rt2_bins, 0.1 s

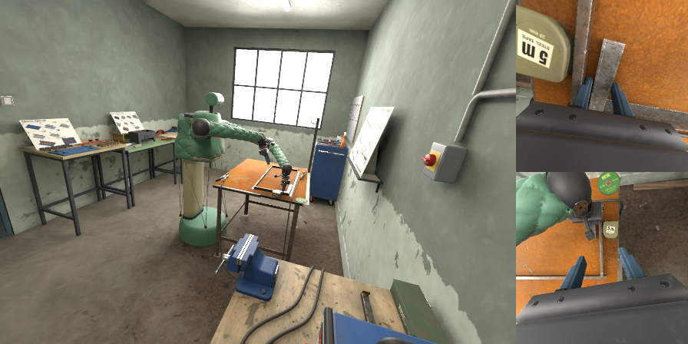R 729 -275 270, 42 8 -91, 17 -98 0, 60. L 873 -208 13, -1 0 -100, 0 100 0, 35. Base. Camera 1075 -1924 736, -24 92 -32, 96 28 9

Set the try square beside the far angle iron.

0 128 128 128 128 128 128 116 128 130 135 128 128 128 176 128 128 128
